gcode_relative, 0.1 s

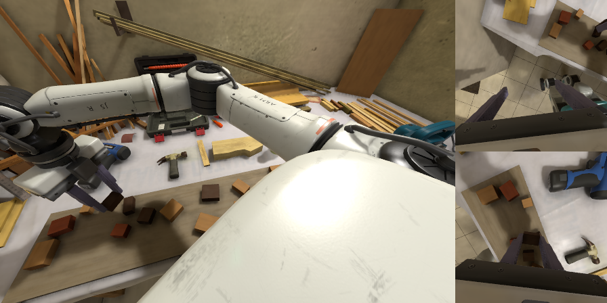R 491 15 87, 1 0 -100, 46 -89 0, 44. L 330 330 225, 0 0 -100, 0 -100 0, 128. Base. Camera 125 -59 463, 48 -51 -71, -73 -68 0

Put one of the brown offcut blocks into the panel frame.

T1 G91 G1 X-11.7 Y-20.5 Z2.0 A0.1 B0.1 C0.9 S33.8
